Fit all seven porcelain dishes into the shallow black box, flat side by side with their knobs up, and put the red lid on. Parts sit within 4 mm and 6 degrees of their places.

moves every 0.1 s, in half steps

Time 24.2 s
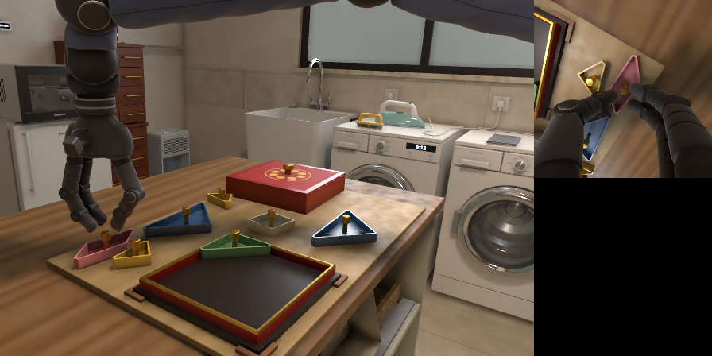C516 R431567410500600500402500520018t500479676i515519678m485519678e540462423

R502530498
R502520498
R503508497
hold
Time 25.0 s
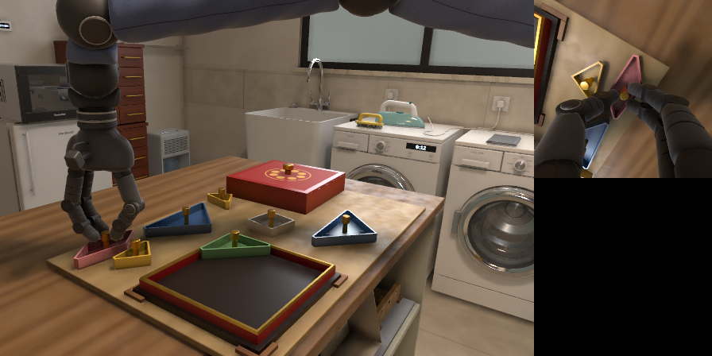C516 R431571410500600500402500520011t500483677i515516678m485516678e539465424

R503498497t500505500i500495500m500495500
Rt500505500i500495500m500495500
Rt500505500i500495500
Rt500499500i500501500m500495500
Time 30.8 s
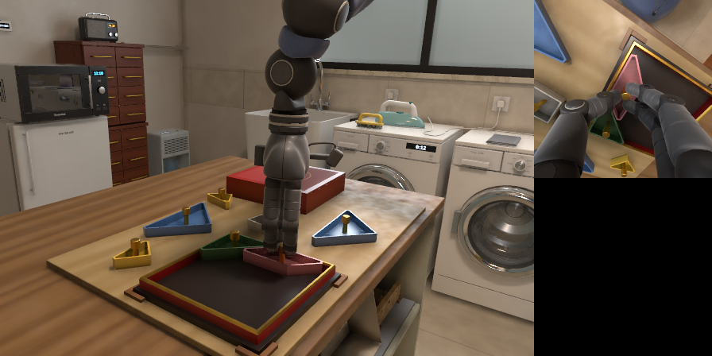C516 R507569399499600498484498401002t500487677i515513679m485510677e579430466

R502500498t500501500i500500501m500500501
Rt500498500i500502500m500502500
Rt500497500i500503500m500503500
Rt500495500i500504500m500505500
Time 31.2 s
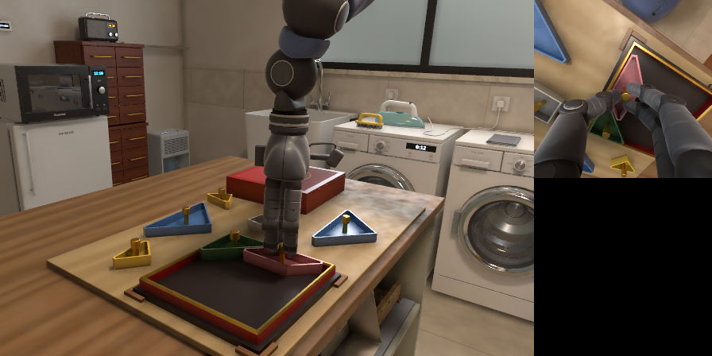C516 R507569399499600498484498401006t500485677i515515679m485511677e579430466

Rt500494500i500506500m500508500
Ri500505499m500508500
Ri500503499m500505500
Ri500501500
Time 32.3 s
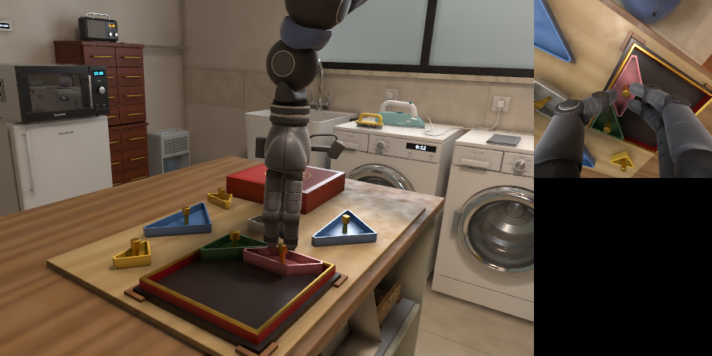C516 R508565400499600499485499401018t500479677i515520678m485519678e580428466

R532466536500496500500
R549474557500496500500e561482544
R563486570502494500500e568486548
R566492576502494500500e572494556
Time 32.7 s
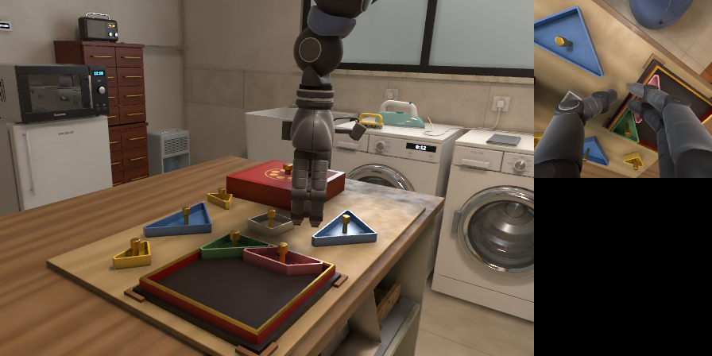C516 R519561414499600499489499401018t500479677i515520678m485519678e593423474

R568496577502496498500e574500557
R566498576502496498500
R565500570502494498500e577536571
R557500561502494500500e568540565
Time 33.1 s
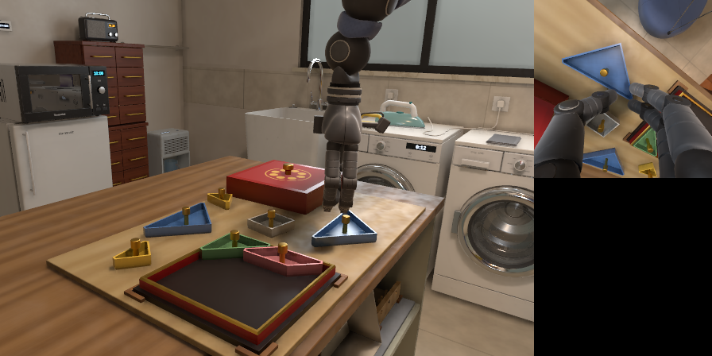C516 R534561431499600499493499400018t500479677i515520678m485519678e611426488

R547504553502496500500e554522541
R532504534502496498500e537514527
R521506520e522526524
R510504510e510524518
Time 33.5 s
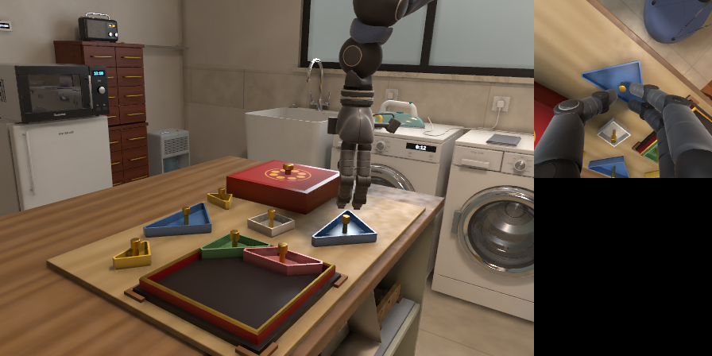C516 R541562438500600499496499400018t500479677i515520678m485519678e621431496

R502500502502500500500
hold
R501496496
hold
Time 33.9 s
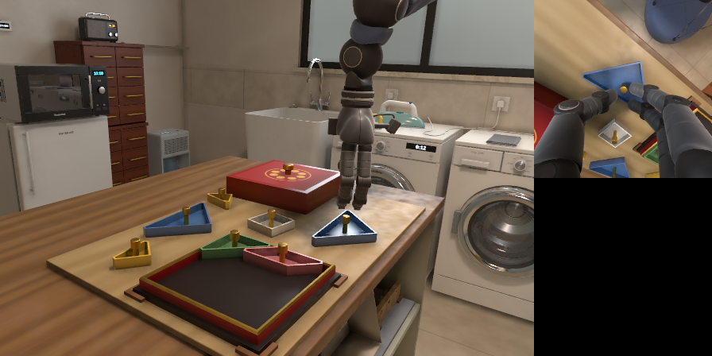C516 R541562439500600500496500400018t500479677i515520678m485519678e621432497

hold
hold
R499496496
hold
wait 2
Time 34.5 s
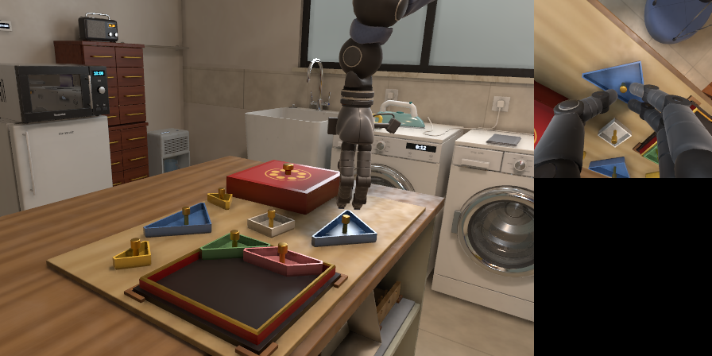C516 R540562439500600500496500400018t500479677i515520678m485519678e621431496

R500508500
R500520500
R500528498
R502532498
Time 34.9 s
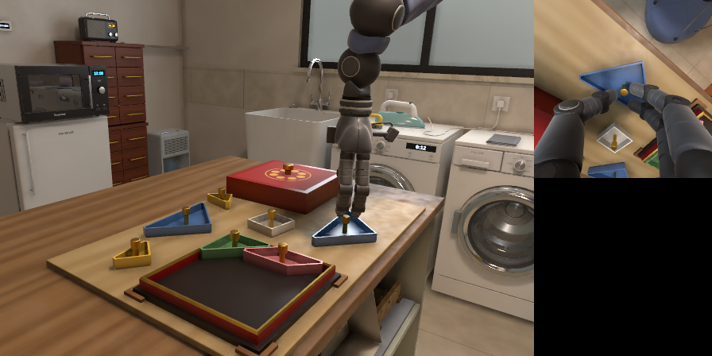C516 R540567439500600500496500400018t500479677i515520678m485519678e619434497

R502528498
R501520496
R501510496
R502500498
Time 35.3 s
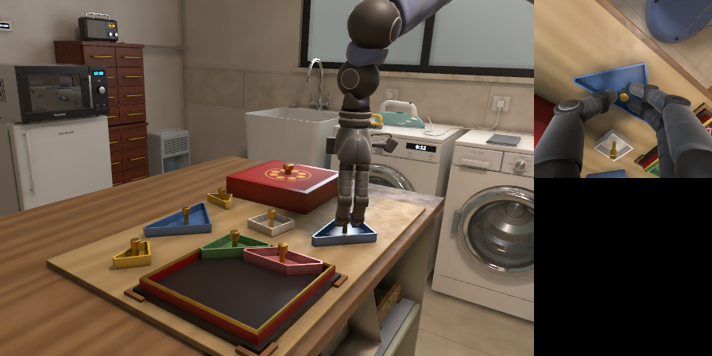C516 R540572439500600500496500400018t500479677i515520678m485519678e617437498

hold
Rt500505500i500495500m500497501
Rm500496501
Rt500505500i500495500m500496500
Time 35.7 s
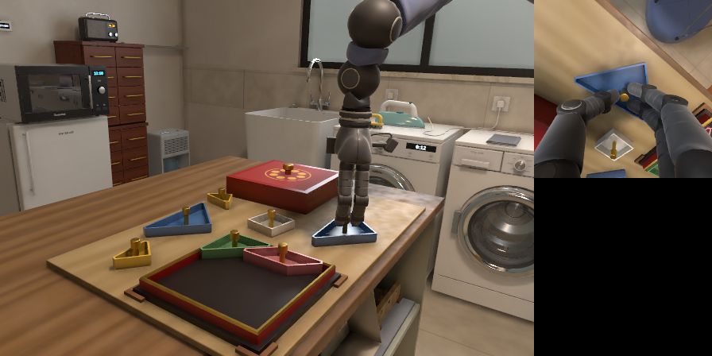C516 R540571439500600500496500400012t500483677i515517678m485518678e618437498

Rt500505500i500495500m500494500
Rt500506500i500495500m500494500
Rt500500499i500495500
Ri500494500m500499500
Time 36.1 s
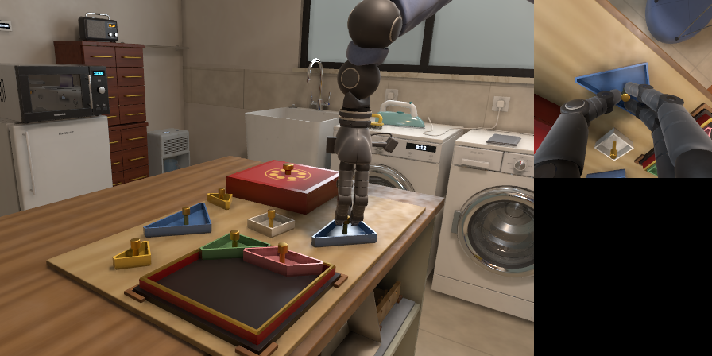C516 R540571439500600500496500400004t500485677i515511679m485513679e618437498

Rt500504498i500498499m500497498
Rt500507498m500497498
hold
Rt500505499
Ri500498499
Rt500503499m500496499
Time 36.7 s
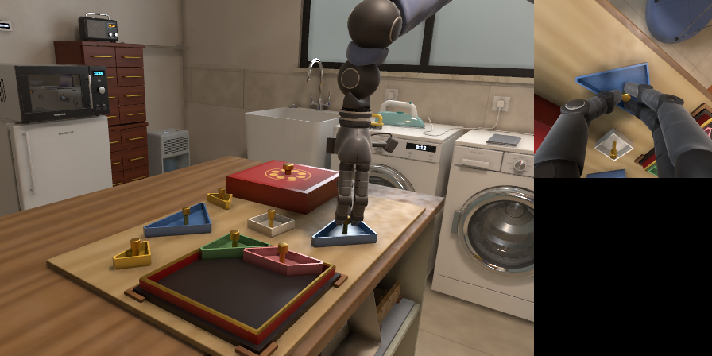C516 R540571439500600500496500400002t500487677i515511678m485513678e618437498

R502496498500498500500
R500488498500486500500e506492499
R499478496500472500500e507484494
R499468494500456500500e509480494
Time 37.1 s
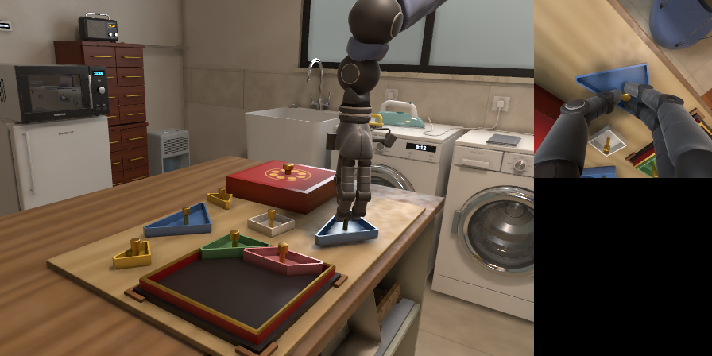C516 R540569439500600500511500401002t500487677i515511678m485513679e618435497

R499460494500444500500e511476494
R495452487500440500500t500504499e507468486
R489450476500440500500e500466480
R479452462500440500500e486466472
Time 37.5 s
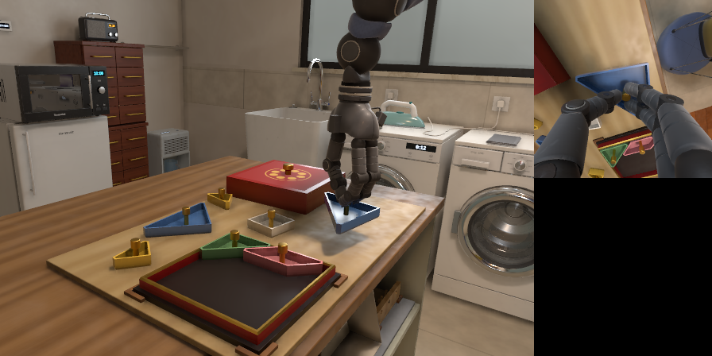C516 R538559435500600500555500416002t500488677i515511678m485513679e619428493

R473458451500440500500m500495498e470468466
R469468441500438500500e461472462
R465478436500438500500e452480459
R465484436500440500500e450484458
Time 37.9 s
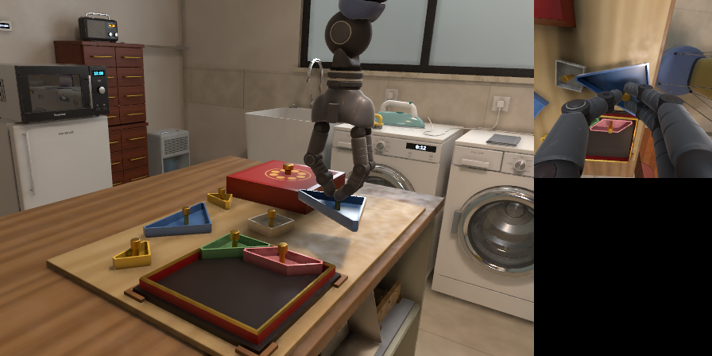C516 R531553422501600500587500451002t500488677i515511678m485513679e610420484

R465490436500440500500e449484456
R465494436500440500500e449488454
R465494434500438500500e448490452
R465496434498440500500e450490452
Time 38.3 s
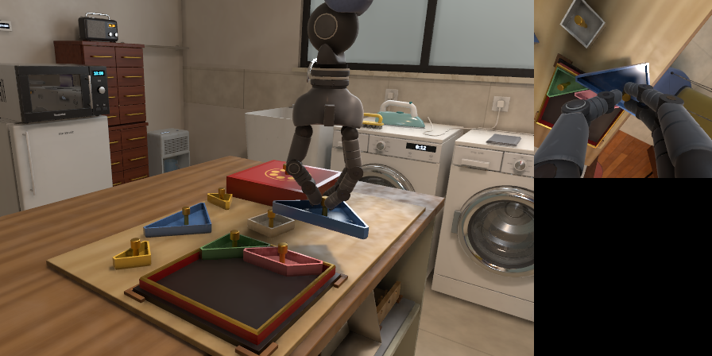C516 R524552410501600501600499490002t500488677i515511678m485513679e598416473

R465496434498440500500
R465496434500438500500
R465498436500440500500
R465498436500440500500e457490444
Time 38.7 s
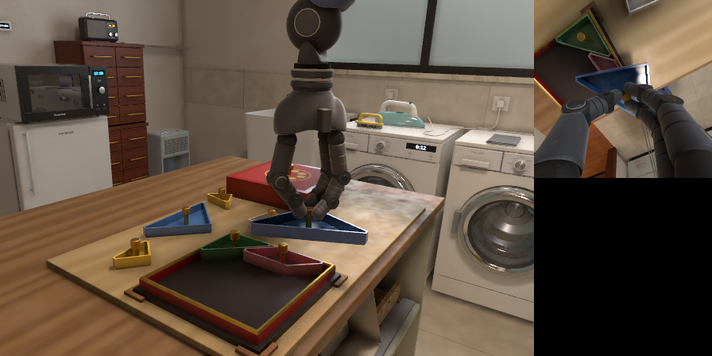C516 R514553394502600501591498542002t500488677i515511678m485513679e587414460

R465500436500438502500e458490440
R465502436500440502500e460494441
R466506440498440500500e461498443
R472512447498440500500e464500447
